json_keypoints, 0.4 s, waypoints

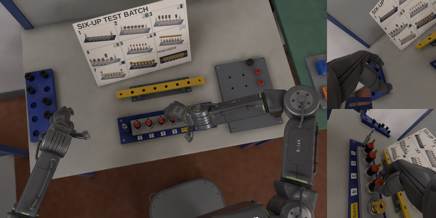R 476 -19 71, 1 2 -100, 74 67 2, 14, tips 12 26 104, 20 52 105, 5 53 104, -8 36 47, -19 35 43. L 542 331 183, 0 0 -100, -100 0 0, 52, tips 12 -7 104, 20 -72 105, 5 -72 105, -8 -34 55, -18 -33 50. Base. Camera 246 88 1170, 24 -7 -97, -30 -95 0
{"right": {"points": [474.7, -20.9, 190.9, 463.1, -30.5, 70.6, 488.1, -7.6, 71.2], "thumb": [12.4, 25.8, 104.0], "index": [20.5, 51.7, 104.6], "middle": [4.6, 52.8, 103.9], "ring": [-8.2, 36.0, 46.8], "little": [-18.5, 35.2, 42.7]}, "left": {"points": [542.2, 330.6, 303.3, 506.2, 330.7, 183.2, 578.5, 330.5, 183.3], "thumb": [12.4, -6.8, 104.4], "index": [20.1, -71.7, 105.4], "middle": [5.3, -71.6, 105.0], "ring": [-8.0, -34.1, 55.0], "little": [-17.5, -32.6, 50.1]}, "base": [0.0, 0.0, 0.000]}

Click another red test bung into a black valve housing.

{"right": {"points": [475.5, -20.9, 179.2, 468.7, -25.8, 59.1, 483.4, -12.3, 59.4], "thumb": [14.4, 49.3, 94.4], "index": [17.5, 40.6, 100.5], "middle": [4.2, 42.4, 99.7], "ring": [-8.3, 34.6, 47.5], "little": [-18.1, 34.9, 42.7]}, "left": {"points": [542.6, 331.1, 303.3, 506.6, 330.4, 183.2, 579.0, 330.3, 183.3], "thumb": [12.5, -6.8, 104.4], "index": [20.1, -71.8, 105.4], "middle": [5.2, -71.8, 105.1], "ring": [-8.1, -34.2, 53.9], "little": [-17.3, -32.6, 50.1]}, "base": [0.0, -0.1, 0.000]}
